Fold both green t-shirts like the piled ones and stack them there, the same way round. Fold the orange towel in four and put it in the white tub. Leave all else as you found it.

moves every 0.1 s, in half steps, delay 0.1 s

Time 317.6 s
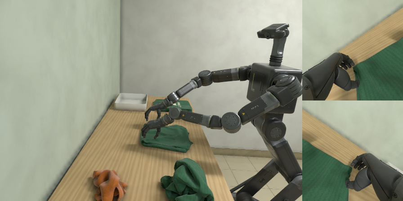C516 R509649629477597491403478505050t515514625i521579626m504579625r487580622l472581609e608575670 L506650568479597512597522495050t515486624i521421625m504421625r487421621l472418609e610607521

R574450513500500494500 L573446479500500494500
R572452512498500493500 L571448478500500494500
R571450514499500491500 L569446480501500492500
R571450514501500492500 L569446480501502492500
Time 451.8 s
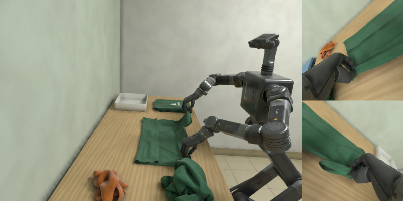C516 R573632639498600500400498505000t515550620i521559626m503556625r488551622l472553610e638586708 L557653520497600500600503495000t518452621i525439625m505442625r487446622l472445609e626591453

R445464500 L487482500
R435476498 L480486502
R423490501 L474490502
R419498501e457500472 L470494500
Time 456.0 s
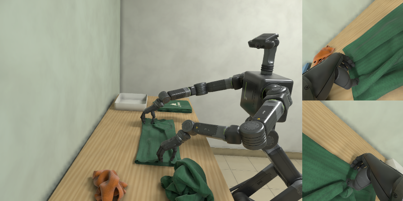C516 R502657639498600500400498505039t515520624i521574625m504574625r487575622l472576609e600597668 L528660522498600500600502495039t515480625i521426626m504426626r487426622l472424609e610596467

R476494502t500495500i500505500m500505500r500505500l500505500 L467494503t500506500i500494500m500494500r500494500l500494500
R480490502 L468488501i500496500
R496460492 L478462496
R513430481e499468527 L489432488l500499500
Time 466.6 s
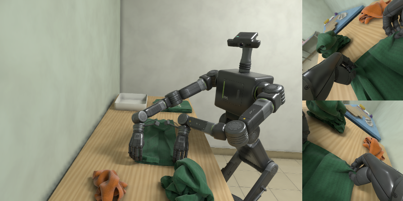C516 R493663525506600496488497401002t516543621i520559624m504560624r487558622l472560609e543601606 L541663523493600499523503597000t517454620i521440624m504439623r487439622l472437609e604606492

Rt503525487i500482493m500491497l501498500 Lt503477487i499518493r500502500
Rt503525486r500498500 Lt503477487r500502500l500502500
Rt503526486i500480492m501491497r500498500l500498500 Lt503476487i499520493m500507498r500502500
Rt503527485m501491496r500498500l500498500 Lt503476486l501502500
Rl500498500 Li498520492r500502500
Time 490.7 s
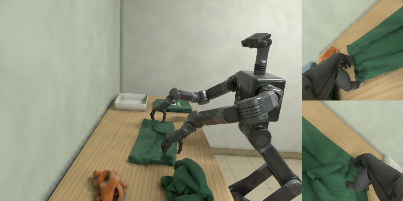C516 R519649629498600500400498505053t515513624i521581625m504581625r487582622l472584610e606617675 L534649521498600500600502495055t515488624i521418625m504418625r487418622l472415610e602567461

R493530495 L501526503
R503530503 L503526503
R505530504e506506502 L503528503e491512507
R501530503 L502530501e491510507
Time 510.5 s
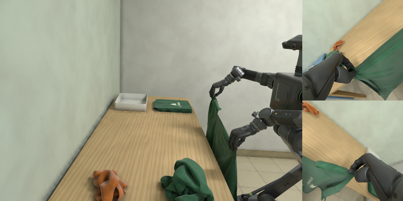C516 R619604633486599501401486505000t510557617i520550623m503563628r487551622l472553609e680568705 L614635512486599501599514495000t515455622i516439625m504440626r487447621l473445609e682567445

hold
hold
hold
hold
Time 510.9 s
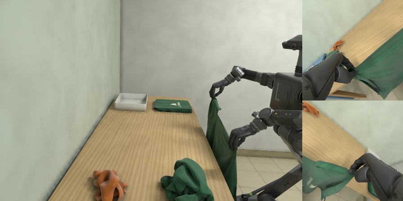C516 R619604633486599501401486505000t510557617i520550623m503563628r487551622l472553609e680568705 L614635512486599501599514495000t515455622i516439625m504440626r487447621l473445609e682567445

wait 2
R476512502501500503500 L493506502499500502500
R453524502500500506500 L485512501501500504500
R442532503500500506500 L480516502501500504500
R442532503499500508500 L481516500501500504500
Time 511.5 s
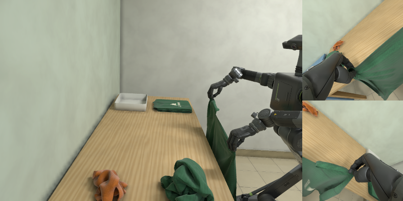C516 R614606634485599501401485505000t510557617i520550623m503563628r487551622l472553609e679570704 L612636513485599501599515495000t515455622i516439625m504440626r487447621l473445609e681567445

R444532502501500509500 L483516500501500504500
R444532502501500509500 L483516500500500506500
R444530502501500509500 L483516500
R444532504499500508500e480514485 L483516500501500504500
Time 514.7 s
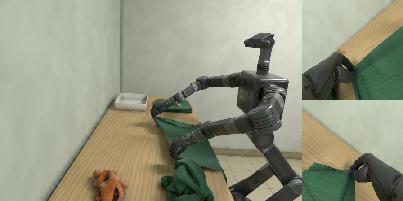C516 R512645638466594502406466505000t510557617i520550623m503563628r487551622l472553609e605590692 L536652516475597501597525495000t515455622i516439625m504440626r487447621l473445609e610573456

B540500500
B533500500
B524500500
B514500500
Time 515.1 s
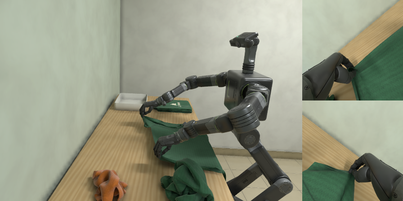C516 R493645639466594502406466505000t510557617i520550623m503563628r487551622l472553609e587590693 L518652517475597501597525495000t515455622i516439625m504440626r487447621l473445609e592573456

hold
hold
hold
hold
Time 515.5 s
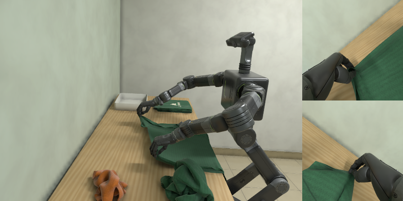C516 R490645639466594502406466505000t510557617i520550623m503563628r487551622l472553609e584590694 L515652517474597501597526495000t515455622i516439625m504440626r487447621l473445609e589573457

hold
L497500501
hold
hold
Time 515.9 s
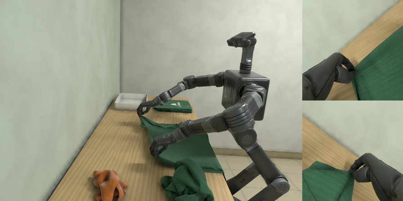C516 R490645639466594502406466505000t510557617i520550623m503563628r487551622l472553609e583590693 L515652518475597501597525495000t515455622i516439625m504440626r487447621l473445609e588573457

hold
R502498501
hold
hold
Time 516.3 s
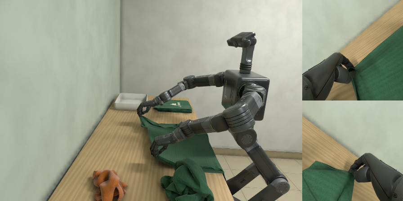C516 R490645639466594502406466505000t510557617i520550623m503563628r487551622l472553609e583590693 L515652518474597501597526495000t515455622i516439625m504440626r487447621l473445609e588573457

hold
L502498501
hold
hold
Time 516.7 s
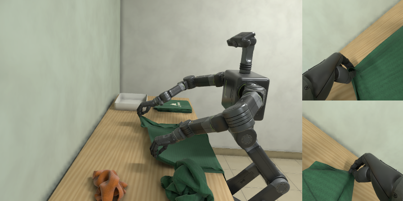C516 R490645639466594502406466505000t510557617i520550623m503563628r487551622l472553609e583590693 L515652518474597501597526495000t515455622i516439625m504440626r487447621l473445609e588573457

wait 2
R497498501 L497498501
R480508502501500503500 L478502503
R459516503500500506500 L456506504
R446522502500500506500 L444510504
R444522504500500506500 L442512503
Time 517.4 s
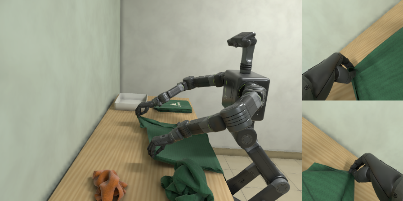C516 R486647639464593502407464505000t510557617i520550623m503563628r487551622l472553609e582592691 L510653518474597501597526495000t515455622i516439625m504440626r487447621l473445609e585574459

R446522502500500506500 L444510504e464502530
R451522502499500508500 L446508504e467500529
R453520502501500509500 L452508504501500503500e469506529
R457522502502500507500 L461512503
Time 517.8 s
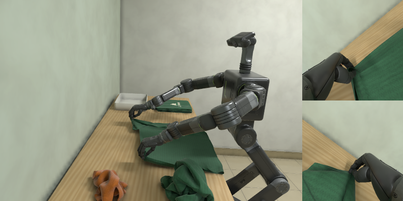C516 R474652640460592502408460505000t510557617i520550623m503563628r487551622l472553609e577596683 L497655519475597501597525495000t515455622i516439625m504440626r487447621l473445609e578575465

R460520501499500508500 L463512504
R460520501499500508500 L463512504
R459520503502500507500 L463512504
R463520502502500507500t509517490 L465510503t505471484i504523491
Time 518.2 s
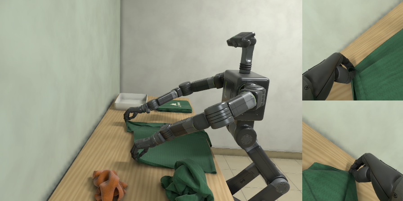C516 R464657640456590502410456505000t510557617i520550623m503563628r487551622l472553609e573600675 L489659520474597502596526495000t515455622i516439625m504440626r487447621l473445609e573577470

R478512501t508509495i500492496m502485493r500502500l500501500 L478506501t503479489i504520493m500510495r500499500l500499500
R491502501t506492504i500501501m501491496r500505500l500505500 L491500501t500497498i502509497m500504497r500495500l499495500
Rt505477507i501511502m501498497r500510500l500507500 Lt496511502i497501499m499500499r500492500l499492500
Rt505477508i500510503m501495497r500506500 L502496501t496511502i498502499m500501499r500494500l500494500
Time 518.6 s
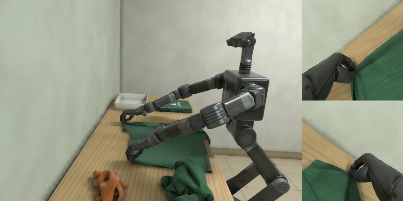C516 R458660640453588502412453504000t510556617i521549622m503563628r487553622l472555609e571603668 L483661520474597502596526495001t519455622i523439626m504440626r487446621l473444609e570578474

R499496502t507469508i500518504m501500497r500509500l500507500 L500496500t496517503i499495500m500495500r500492500l500492500
Rt509476506i500514504m501497498r500502500l500503500 L498496499t498510501i499497500m500497500r500497500l500497500
Rt503487501i500511501m500505499r500507500l500508500 Lt499509500i500493500m500492500r500493500l500493500
R500498500t499501499i500500499m500502500r500501500l500503500 L500498500t501500500i500499500m500498500r500498500l500499500
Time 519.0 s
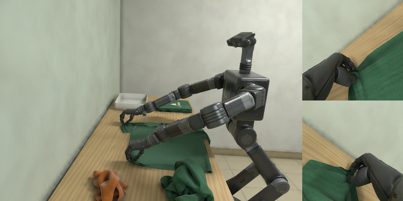C516 R458660640453588502412453504019t516528625i521564626m504561625r487562622l472563609e571603668 L483660520474597502596526495019t514471625i521437625m504437625r487437621l472435609e570578474

R499496502t498500499i500503499m500508501r500507500l500507500 L500496500t501504500i500494500m500494500r500493500l500494500
R502492501500502500500t498503499i500499499m500503500r500502500l500502500e494490498 L500492500t501501500i500497500m500498500r500497500l500497500
R513468498499506497500t499495500i500506500m500508500r500508500l500507500 L501472503499506497500t500507500i500492500m500492500r500492500l500492500
R525442496499512496500t499499500i500501500m500502500r500502500l500502500 L504452508499512496500t500501500i500498500m500499500r500499500l500498500e499452497
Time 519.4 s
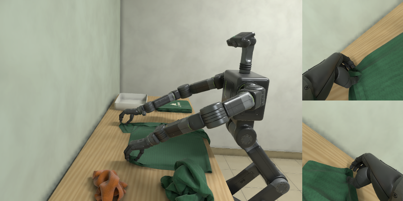C516 R458660640453588503412453505026t516526625i521567625m504567625r487567622l472569610e570602668 L483660520474597502596526495027t515475624i521432625m504432625r487431621l472430609e570578474

R533430497498516495500t500493500i500507500m500507500r500507500l500507500 L507440511499516496500t500506500i500494500m500494500r500494500l500494500
R534430495498516493500t500498500i500501500m500502500r500502500l500502500 L507438511499516496500t500502500i500499500m500499500r500499500l500498500
R534430495498516493500t500493500i500507500m500507500r500507500l500507500 L506440508499516496500t500507500i500493500m500493500r500493500l500493500e507460492
R530434493500514494500t500493500i500507500m500507500r500507500l500507500e496466518 L504444508499514496500t500507500i500494500m500494500r500494500l500494500e509466493
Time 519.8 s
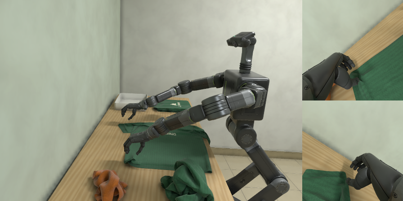C516 R463647639457590506411456514036t515521624i521572625m504572625r487573622l472575610e571595675 L483649521477597504596523485037t515479624i521427625m504427625r487426621l472424609e570568473

R518458496499510496500 L504464506499510497500t500506500e506478496
hold
R504500501501500498500
R502498501
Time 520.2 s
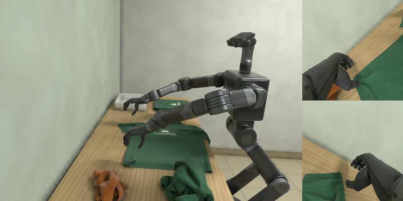C516 R467638638460591509411459521048t515515624i521579625m504579625r487579622l472581610e571591677 L484642522479598505595521478049t515485624i521421625m504421625r487421621l472419610e572563471

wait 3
L504498501
hold
R502496501
hold
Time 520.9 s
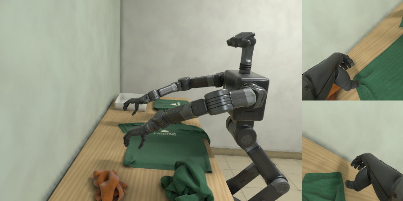C516 R467638638461591509411459520050t515515624i521579625m504579625r487580622l472581610e571591677 L484642523479598505595521478050t515486624i521421625m504421625r487421621l472418609e572563471

hold
R502498501
R519500490498504499500 L500498506501504498500
R549504468496512494500 L498502516499514497500e489496513
R573508454494518492500 L496502524497520497500e486502516
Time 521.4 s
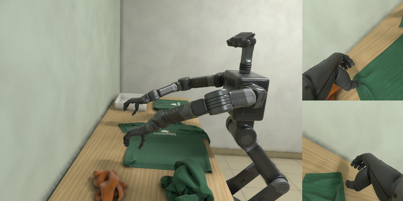C516 R468638638461592509411460521050t515515624i521579625m504579625r487580622l472581610e571591678 L484642523480598505595521477050t515486624i521421625m504421625r487421621l472418609e572563472

R583508451494518492500 L496504524497522497500e485500518
R584510449495518490500 L495504526498522495500e481494525
R581508450493520489500 L493502525497520497500e480492527
R582510448493520489500 L493504525497520497500e479494529
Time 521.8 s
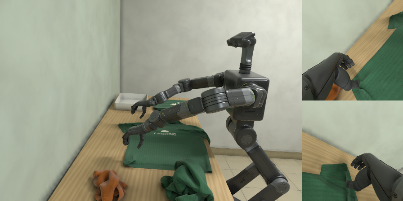C516 R484640628467594510412466534050t515515624i521579625m504579625r487580622l472581610e571593677 L483644528484599506591517463050t515486624i521421625m504421625r487421621l472418609e569562476

R581510450495520490500 L494506523497522497500e484506522
R582508448495518490500 L495504526497522497500e489522513
R583510451493518489500 L497504527497522497500e490534509
R583508451493520489500 L495502526498522495500e493542508
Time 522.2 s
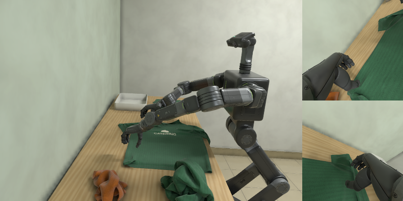C516 R501643617475596510416474547050t515515624i521579625m504579625r487580622l472581610e570598671 L481645533487599506585514449050t515486624i521421625m504421625r487421621l472418609e565563480

R584510449495520490500 L497504527498522495500
R581510450495520490500 L497506527497522497500
R581508450493518489500e491518452 L495504526497522497500
R582508448493518489500e470466453 L495504526497522497500
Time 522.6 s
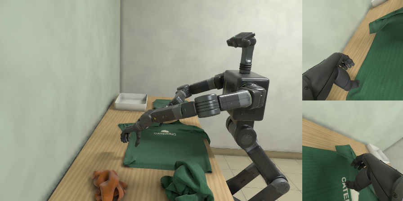C516 R518645606483598508422481560050t515515624i521579625m504579625r487580622l472581610e569604663 L480646538491599506576510436050t515486624i521421625m504421625r487421621l472418609e564571482

R581508450495518490500e455422448 L495504526497522497500
R580508452495520490500e457418441 L495504526497522497500
R582510454495520490500e469436436 L495506526497520497500
R582510453493520489500e479456433 L495506526497520497500
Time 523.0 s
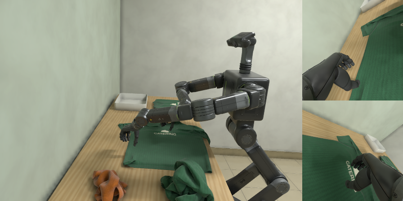C516 R535647595491599506430489570050t515515624i521579625m504579625r487580622l472581610e562593652 L479648543495600505565507424050t515486624i521421625m504421625r487421621l472418609e561577488

R582508453493520489500e487470434 L493502525495522496500
R564506463494516492500e493484447 L497502520497518497500
R534502482e497492473 L498498512
hold
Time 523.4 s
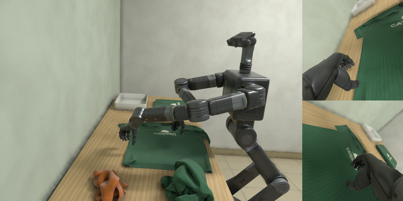C516 R551649585497600503439496579050t515515624i521579625m504579625r487580622l472581610e559587639 L477649548499600503553503416050t515486624i521421625m504421625r487421621l472418609e557581496

L501496503
hold
hold
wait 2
R501500503
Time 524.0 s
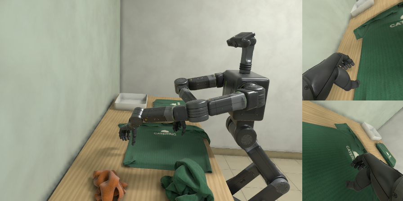C516 R552649585498600502440497580050t515515624i521579625m504579625r487580622l472581610e559586639 L477649548499600503553503415050t515486624i521421625m504421625r487421621l472418609e557582497

hold
hold
hold
B499502497
B496507487
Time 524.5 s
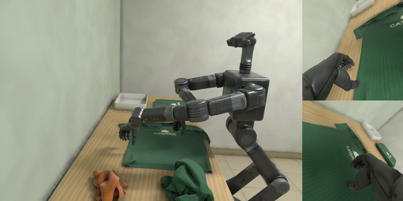C516 R552650585498600502440497580050t515515624i521579625m504579625r487580622l472581610e559586639 L477649548499600503553503415050t515486624i521421625m504421625r487421621l472418609e557582497

B492515472
B488524458
B485531446
B483535438
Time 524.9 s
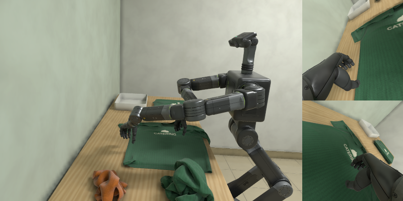C516 R555650586498600502446497584050t515515624i521579625m504579625r487580622l472581610e566586639 L478650555499600503546503411050t515486624i521421625m504421625r487421621l472418609e554581497

B482538432
B482540429
B482540429
B483538433
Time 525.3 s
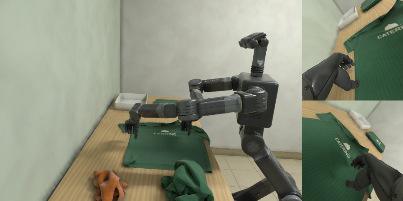C516 R565649585499600503464497593050t515515624i521579625m504579625r487580622l472581610e586586635 L482649571499600503527503404050t515486624i521421625m504421625r487421621l472418609e545582499

B484534439
B487528449
B489522460
B493515473
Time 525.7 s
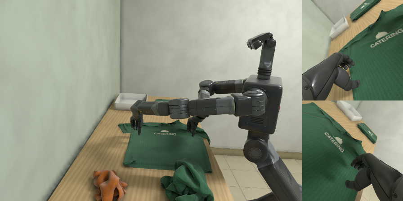C516 R572649583499600503482497598050t515515624i521579625m504579625r487580622l472581610e603586629 L489649585500600503509503400050t515486624i521421625m504421625r487421621l472418609e537582503

B497506488
hold
hold
hold
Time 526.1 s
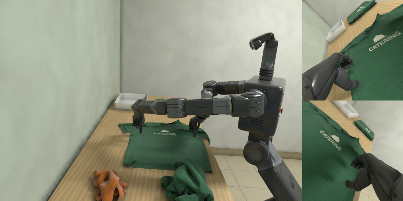C516 R574650583499600503487497599050t515515624i521579625m504579625r487580622l472581610e607586627 L491650589500600503504503400050t515486624i521421625m504421625r487421621l472418609e535582505

hold
hold
hold
hold
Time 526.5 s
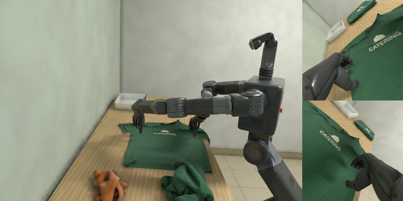C516 R574649584499600503487497599050t515515624i521579625m504579625r487580622l472581610e607586627 L491649589500600503504503400050t515486624i521421625m504421625r487421621l472418609e535582504

hold
R503518503500502500500e497496497 L503516503
R503536503500504500500e493496489 L501536503499502502500
R501546503500506500500e495506490 L502546505
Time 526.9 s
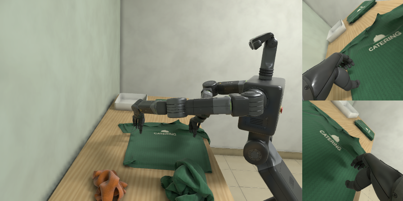C516 R574651584499600503488497599050t515515624i521579625m504579625r487580622l472581610e606586627 L491651589500600503504503400050t515486624i521421625m504421625r487421621l472418609e535582505

R501544504 L502544505499504502500
R503536503500504500500 L503536503
R504526501 L504524501
R502522501 L502518501
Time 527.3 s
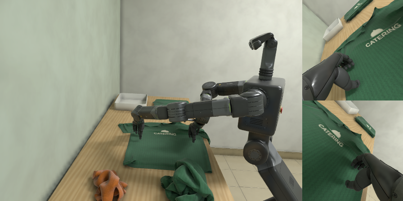C516 R574660584500600503491497600050t515515624i521579625m504579625r487580622l472581610e606589625 L491660590500600503502503400050t515486624i521421625m504421625r487421621l472418609e537589509

R502518501 L503518499
R502510501 L502510501
hold
hold
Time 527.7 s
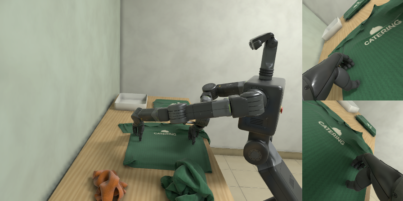C516 R574664584500600503491497600049t515515624i521579625m504579625r487580622l472581610e606591624 L491663590499600503502503400050t515486624i521421625m504421625r487421621l472418609e538591511

Rt500501500i500498500m500498500r500498500l500499500 Lt500497500i500502500m500502500r500502500l501502500
Rt501506500i500497500m500499500r500494500l500495500 Lt500493500r500506500l501506500
Rt501511499i500495500m500498500 Lt501489499i500504500
Rt502516498i500493499m500497500l500496500 Lt501485498i500506499m500503499
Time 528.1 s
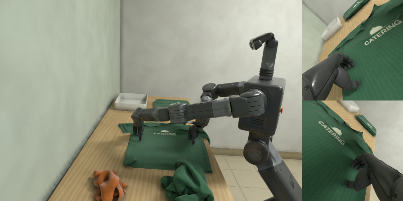C516 R574664584500600502491498600048t514515624i521578625m504578625r487578622l472580610e606591625 L491663590499600502502502400048t515486624i521422625m504422625r487422621l473420609e539591512

Rt502517497i500492499m500495499r500497500l500497500 Lt501485498i500507499m500504499r500503500l500503500
Rt501516497i500491499m500494499r500497500l500496500 Lt501485497i500508499m500506499r500503500l500503500
Rt500507499i500495500r500495500l501495500 L504502499t500492499i500505500r500504500l500504500
Rt500500501r500495500l501495500 Lt500499500r500504500l500504500
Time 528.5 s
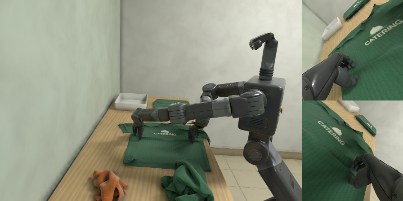C516 R574664584500600502491498600028t516530622i521571625m504575625r487573622l472575610e606591624 L490664590499600502502502400031t516472623i521428625m504425625r487427621l473425609e539591512

Rt499496502m500497501r500495500l500495500 Lt500503501m500502500r500505500l500505500
Rt499495502r500496500 Lt500504501
Ri500501500 L503500499498500499500t500504501i500500501
Rt499494501m499500500r500501500l500501500 Lt499505502m500500501r500499500l500499500
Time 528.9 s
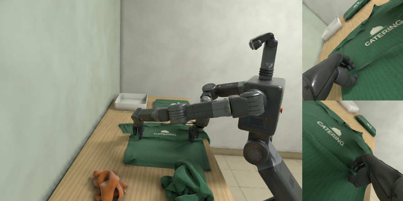C516 R574664585500600503492497600021t516533623i521568625m504570625r487567622l472569610e606591624 L491664590499600503502503400023t516468622i521431625m504430624r487433621l473431610e538591511

Rt499491501i500503500m500502500r500505500l500504500 Lt499508502i500498501m500499501r500496500l500496500
Rt499489501i500504500r500507500l500506500 L503502497t499508501i500496500m500498501r500494500l500494500
Rt500490501m500502500 Lt500508501r500495500
Rt500490502i500503501 Lt500508501i500496500
